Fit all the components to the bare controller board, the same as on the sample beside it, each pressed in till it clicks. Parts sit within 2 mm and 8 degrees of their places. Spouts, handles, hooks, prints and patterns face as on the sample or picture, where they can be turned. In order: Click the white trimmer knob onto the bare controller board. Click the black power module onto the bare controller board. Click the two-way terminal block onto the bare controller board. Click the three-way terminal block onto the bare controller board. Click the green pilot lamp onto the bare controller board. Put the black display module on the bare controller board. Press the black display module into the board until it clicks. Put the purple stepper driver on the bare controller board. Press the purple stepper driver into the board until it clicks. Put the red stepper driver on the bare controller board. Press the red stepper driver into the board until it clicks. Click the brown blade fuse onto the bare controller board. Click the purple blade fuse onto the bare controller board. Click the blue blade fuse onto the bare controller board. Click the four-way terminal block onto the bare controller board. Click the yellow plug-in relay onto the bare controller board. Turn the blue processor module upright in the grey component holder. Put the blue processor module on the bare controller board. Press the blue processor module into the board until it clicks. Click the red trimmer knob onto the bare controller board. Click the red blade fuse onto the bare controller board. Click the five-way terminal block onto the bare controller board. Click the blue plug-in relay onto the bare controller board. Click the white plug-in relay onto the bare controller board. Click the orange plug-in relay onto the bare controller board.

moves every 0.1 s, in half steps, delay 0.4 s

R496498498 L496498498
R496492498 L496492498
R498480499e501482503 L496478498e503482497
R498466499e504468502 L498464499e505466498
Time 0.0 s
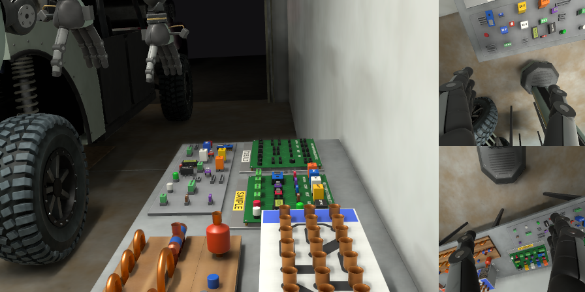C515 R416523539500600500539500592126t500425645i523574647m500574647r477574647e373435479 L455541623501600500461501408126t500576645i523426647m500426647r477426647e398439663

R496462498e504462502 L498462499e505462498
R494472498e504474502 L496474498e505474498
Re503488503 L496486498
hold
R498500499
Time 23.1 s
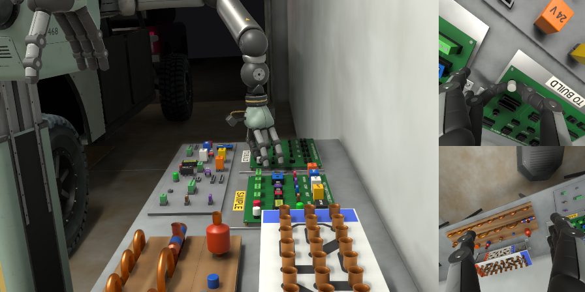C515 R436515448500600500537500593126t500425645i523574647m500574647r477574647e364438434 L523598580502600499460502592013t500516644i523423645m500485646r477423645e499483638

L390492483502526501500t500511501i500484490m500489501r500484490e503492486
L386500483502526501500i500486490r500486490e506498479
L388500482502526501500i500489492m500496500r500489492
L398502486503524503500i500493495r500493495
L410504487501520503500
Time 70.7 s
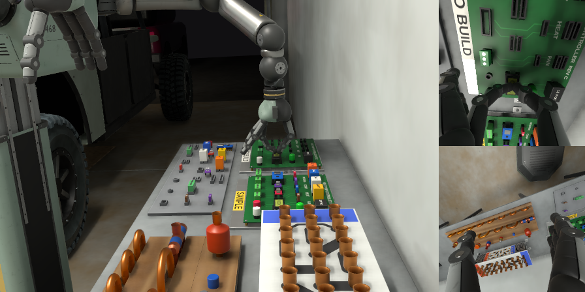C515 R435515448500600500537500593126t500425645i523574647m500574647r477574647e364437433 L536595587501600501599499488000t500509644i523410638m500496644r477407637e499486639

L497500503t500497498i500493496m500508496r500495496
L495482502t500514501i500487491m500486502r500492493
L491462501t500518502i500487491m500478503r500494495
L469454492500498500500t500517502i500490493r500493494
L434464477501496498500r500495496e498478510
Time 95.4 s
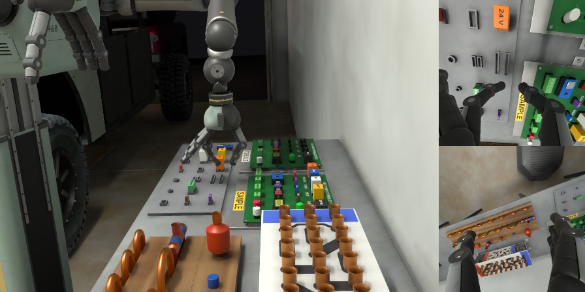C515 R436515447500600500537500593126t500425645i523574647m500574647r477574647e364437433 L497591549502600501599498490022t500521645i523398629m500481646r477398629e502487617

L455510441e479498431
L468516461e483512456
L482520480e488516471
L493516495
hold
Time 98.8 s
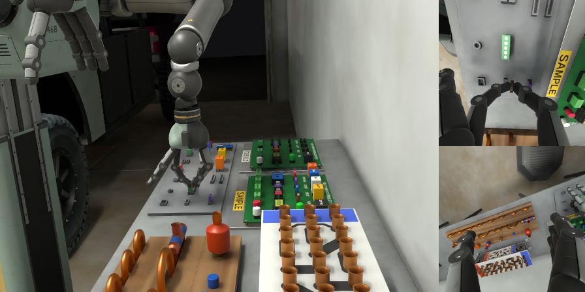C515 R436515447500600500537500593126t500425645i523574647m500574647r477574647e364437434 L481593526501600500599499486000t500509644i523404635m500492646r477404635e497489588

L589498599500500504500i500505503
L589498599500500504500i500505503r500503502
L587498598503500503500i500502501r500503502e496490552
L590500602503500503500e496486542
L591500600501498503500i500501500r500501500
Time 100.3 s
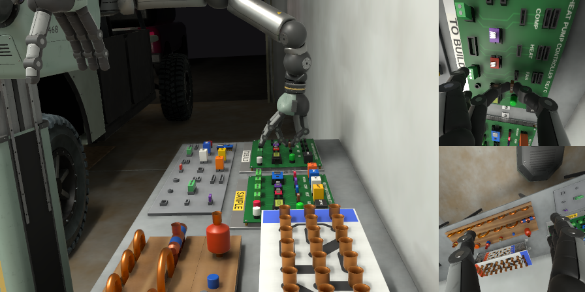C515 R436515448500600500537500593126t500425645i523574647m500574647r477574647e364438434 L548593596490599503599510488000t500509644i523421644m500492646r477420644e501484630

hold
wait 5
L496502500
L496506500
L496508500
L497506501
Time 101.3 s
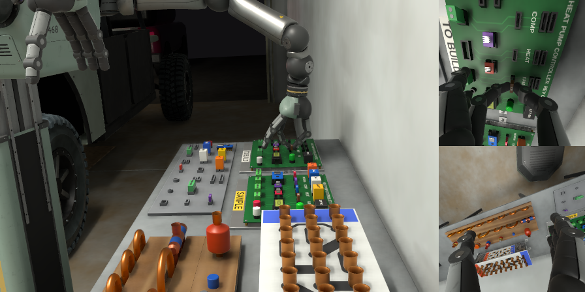C515 R436515448500600500537500593126t500425645i523574647m500574647r477574647e364438434 L549596597490599503599511488000t500509644i523422645m500492646r477420644e501486629

L497508501
L497510501
L497508501
L497502501
hold
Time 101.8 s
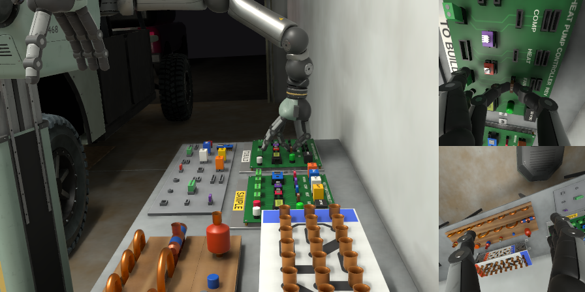C515 R436515448500600500537500593126t500425645i523574647m500574647r477574647e364438434 L549597597490599503599511488000t500509644i523422645m500492646r477420644e501486629

hold
L497514501
L497526501
L497530503
L495534502
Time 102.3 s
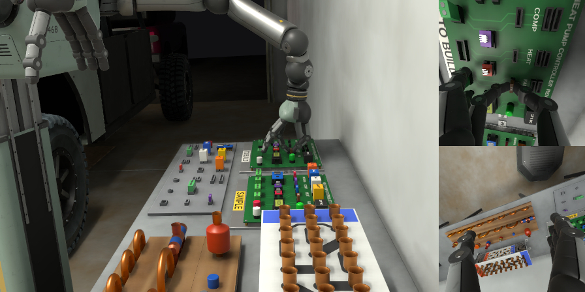C515 R436515448500600500537500593126t500425645i523574647m500574647r477574647e364438433 L549598597490599503599510488000t500509644i523422645m500492646r477420644e501487628

hold
L495528502
L493508501
L493490501
L495488502
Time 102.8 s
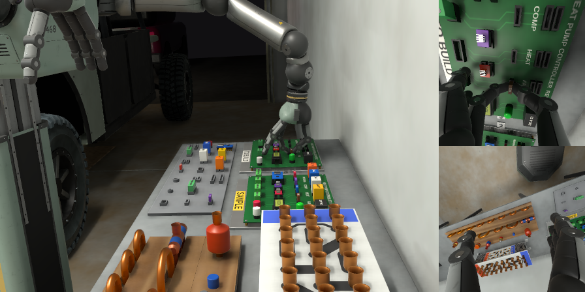C515 R435515447500600500537500593126t500425645i523574647m500574647r477574647e364437433 L549600597491600503599510488000t500507642i523422645m500491644r477420644e501489627

hold
hold
L496492500
Lt500484492m500524487r500501500
L498496499t500494497m500508496
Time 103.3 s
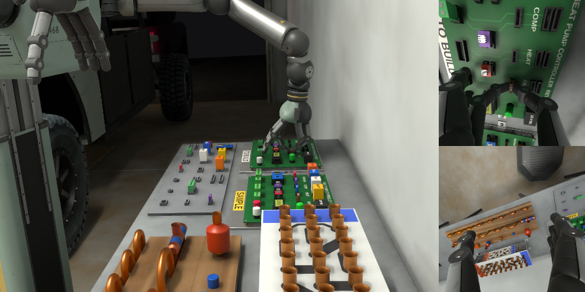C515 R437515448500600500537500593126t500425645i523574647m500574647r477574647e364438434 L549599597489599503599511488000t500508643i523422645m500491645r477420644e501488628

L497500501t500500499m500499500r500499500
Lr500499500
L496498500t500501500m500500499
L493480495m500500499
L488462487t500502500m500497500
L468458461t500506500i500492496m500493501r500493496
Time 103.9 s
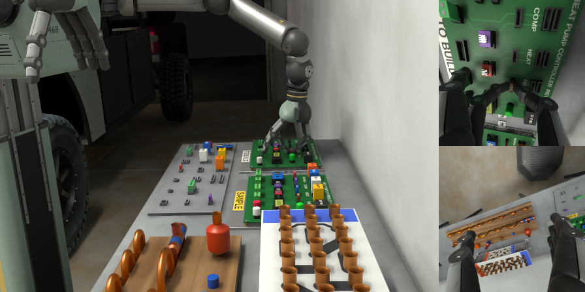C515 R436515448500600500537500593126t500425645i523574647m500574647r477574647e364438434 L549599597490599503599510488002t500510644i523422645m500490646r477421645e501488629

L445466434501500498500t500508500i500485491m500492501r500487492
L434480413500500496500i500481488m500494501r500486492
L428492401500500496500i500485490m500496500r500487491
L427500403500500496500i500489492m500498500r500490492
L424500400500500496500t500502501i500494495r500493494
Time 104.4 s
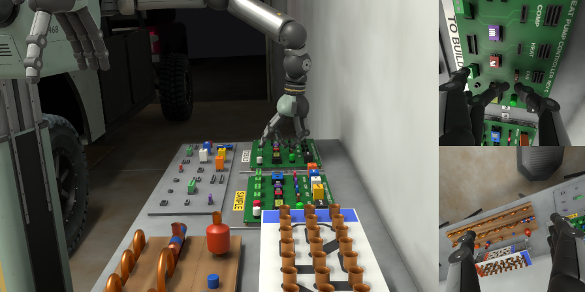C515 R436515448500600500537500593126t500425645i523574647m500574647r477574647e364438434 L545593593490599503599510488008t500514644i523421645m500487646r477419644e501484631

L425500402499500497500i500496497r500495496e507502440
L425498402499500497500e506504431
L424498400500500496500e502512425
L424500402500500496500e498514421
L425498402498500495500e495514418
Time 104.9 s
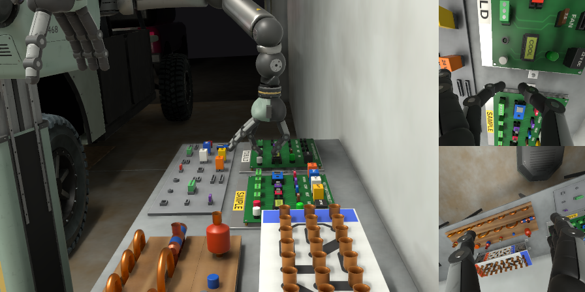C515 R436515448500600500537500593126t500425645i523574647m500574647r477574647e364438434 L526591567495600503599506488021t500520644i523400631m500481646r477400632e502484624

L429498404e488514417
L432500412499502497500e484514418
L439502421500502496500e481512421
L451510439e481514436
L464514455e483514447
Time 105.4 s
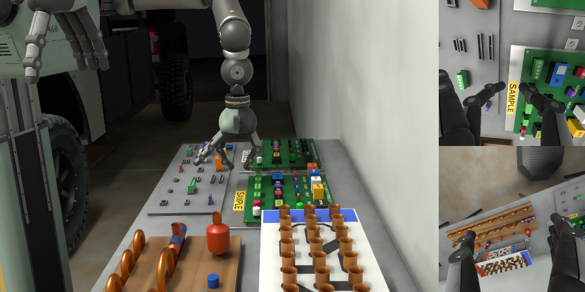C515 R436515447500600500537500593126t500425645i523574647m500574647r477574647e364437433 L506591540499600502599501488022t500521645i523397629m500481646r477397629e501486605

L480516475498500499500
L491516490
L496512500
hold
hold
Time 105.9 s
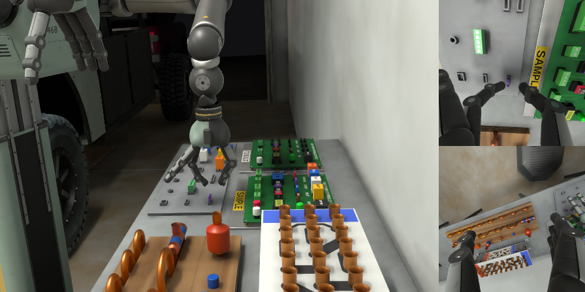C515 R436515447500600500537500593126t500425645i523574647m500574647r477574647e364437434 L491593521501600502599499487022t500521645i523397629m500481646r477398629e496489586

hold
hold
hold
L500498504
hold
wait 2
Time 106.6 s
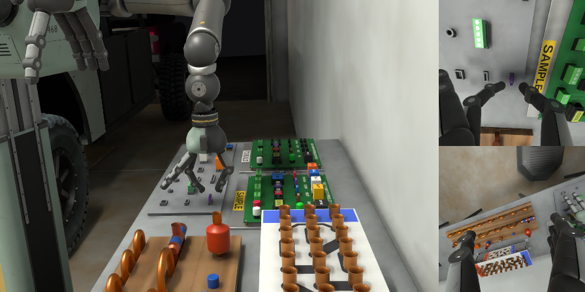C515 R436515447500600500537500593126t500425645i523574647m500574647r477574647e364437433 L489596519502600501599498487022t500521645i523397629m500481646r477398629e495491584

L497506501t500496500m500503500
L497516501t500494500m500504500
L497520501m500504500
L499520502498502499500t500494500m500504500
L498514504t500494500m500504500
L498506504t500494500m500504500
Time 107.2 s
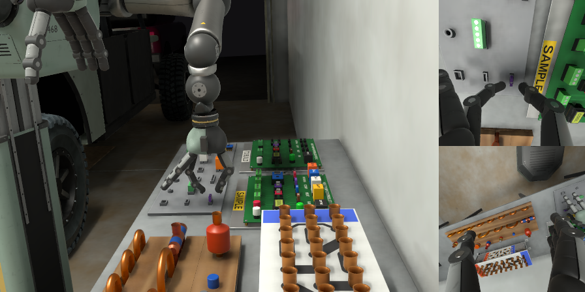C515 R436515447500600500537500593126t500425645i523574647m500574647r477574647e364437433 L489597519502600501599498487020t500520645i523397629m500482646r477398629e495491584

Lt500494500m500505500
Lt500494500m500505500
Lt500499500m500502500
Lt500492496i500501501m500512494r500501501
L499496502t500484491i500504504m500525486r500504503
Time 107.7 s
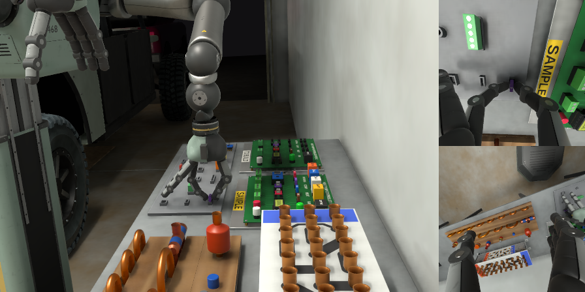C515 R436515447500600500537500593126t500425645i523574647m500574647r477574647e364437433 L489601519502600500599498486006t500512645i523397629m500488646r477398629e495494584

L498478504t500478487i500507506m500532480r500507506
L503458510i500507506r500506505
L519448538i500507505m500532480r500506505
L537452567501500503500i500507505r500506505
L553468593r500506504
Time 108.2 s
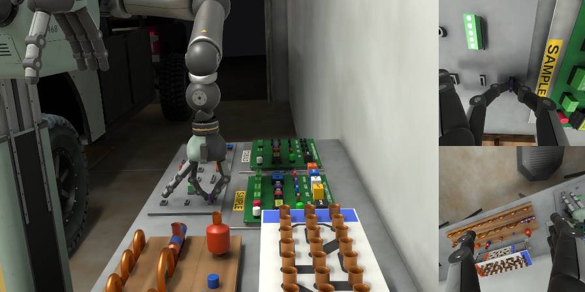C515 R436515447500600500537500593126t500425645i523574647m500574647r477574647e364437433 L489600519502600500599498486000t500508645i523400631m500491646r477400632e495494584

L558488606501500503500i500507504
L560498611500498504500t500480489r500504502e513482596
L561498609500498504500i500505503r500505503
L562496607500500504500i500506503r500506503
L559498609
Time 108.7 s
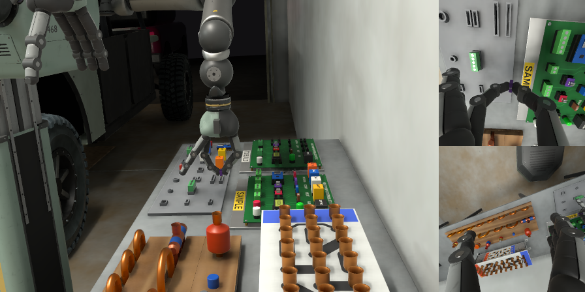C515 R436515447500600500537500593126t500425645i523574647m500574647r477574647e364437433 L499589534501600501599499486000t500508644i523410639m500491646r477410639e500486597

L561498609501500503500r500504502
L559500609503500503500i500504501r500504502
L563500610503498503500
L560498607500498504500e490492552
L560496607i500501501r500503501e489488547
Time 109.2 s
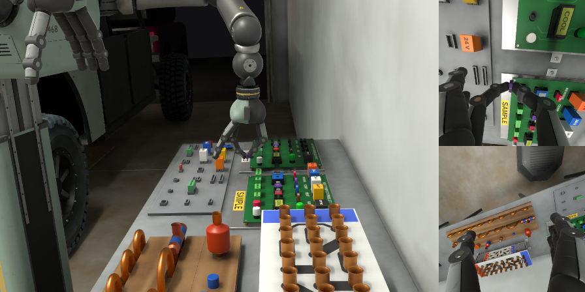C515 R436515447500600500537500593126t500425645i523574647m500574647r477574647e364438433 L516589563497600501599503487000t500508644i523419644m500491646r477417643e502483624

L561498609501500503500e492492536
L558500606501500503500
L560498607501500503500
L555500598501500503500
L549506587
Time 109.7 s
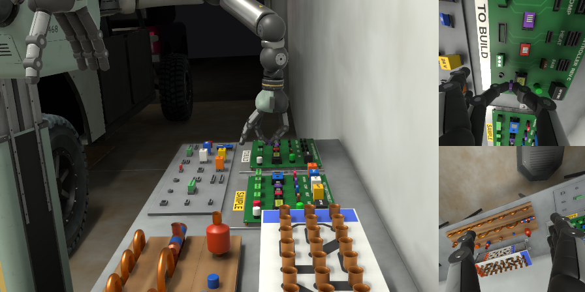C515 R436515448500600500537500593126t500425645i523574647m500574647r477574647e364437433 L534589592493600502599507488000t500508644i523422645m500491646r477422645e499481640

L534516564502500501500
L523524548
L512524524500500500500e503530486
L504520510
L499512502
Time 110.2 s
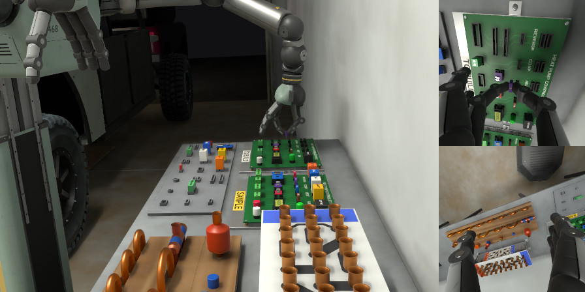C515 R436515448500600500537500593126t500425645i523574647m500574647r477574647e364437433 L549590618490599503599510488000t500508644i523423645m500491646r477423645e497482645

hold
hold
hold
hold
hold
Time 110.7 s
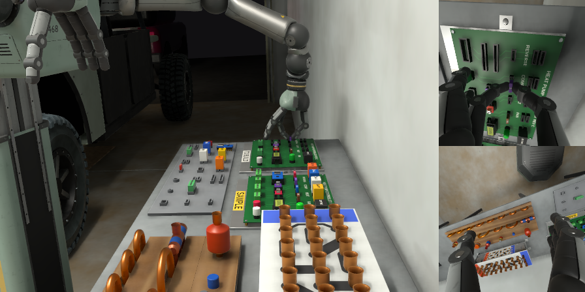C515 R436515448500600500537500593126t500425645i523574647m500574647r477574647e364437433 L552596623489599503599511488000t500508644i523423645m500491646r477423645e498487643

L496498498
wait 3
L496500500499498502500
L495504502
L497506503
L497506501
L496508498
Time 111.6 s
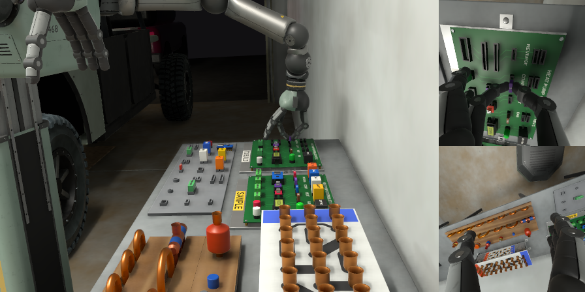C515 R436515448500600500537500593126t500425645i523574647m500574647r477574647e364437433 L552595623490599503599511488000t500508644i523423645m500491646r477423645e498487643

L497510501
L497506501
hold
hold
L497514501
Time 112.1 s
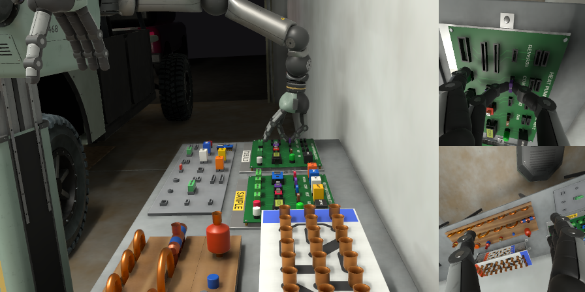C515 R436515448500600500537500593126t500425645i523574647m500574647r477574647e364437433 L552597623489599503599512489000t500508644i523423645m500491646r477423645e498488642

L497526501
L497530501
L496530500
L495530502
L495526502
